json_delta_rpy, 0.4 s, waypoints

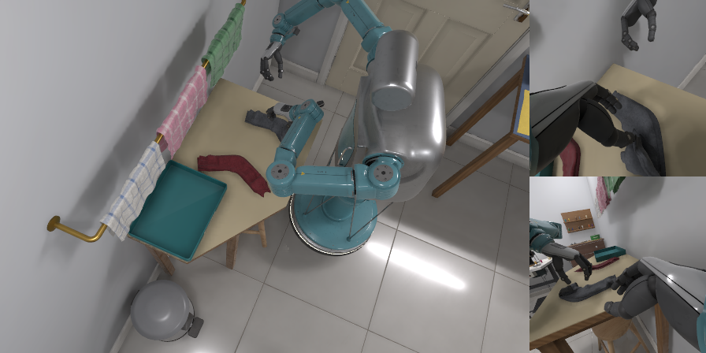R 436 -284 879, -42 72 -55, 80 58 16, 26, tips 15 26 124, 21 67 125, 4 67 125. L 388 -87 862, 2 -1 -100, -89 45 -2, 51, tips 15 -13 125, 21 -80 126, 4 -79 125. Base. Camera 464 761 2213, -3 -41 -91, -99 -14 10

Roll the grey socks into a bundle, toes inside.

{"right": {"thumb": {"thumb_x": 0.0, "thumb_y": 0.1, "thumb_z": 0.0}, "index": {"index_x": 0.1, "index_y": 0.7, "index_z": 0.1}, "middle": {"middle_x": 0.0, "middle_y": 0.2, "middle_z": -0.3}}, "left": {"position": {"x": -17.4, "y": 17.6, "z": 3.8}, "rotation": {"roll": -1.9, "pitch": -2.4, "yaw": -10.4}, "grip": 0.46, "thumb": {"thumb_x": 0.2, "thumb_y": -5.7, "thumb_z": -0.1}, "index": {"index_x": 0.0, "index_y": 5.2, "index_z": -0.2}, "middle": {"middle_x": 0.0, "middle_y": 2.6, "middle_z": -0.2}}}
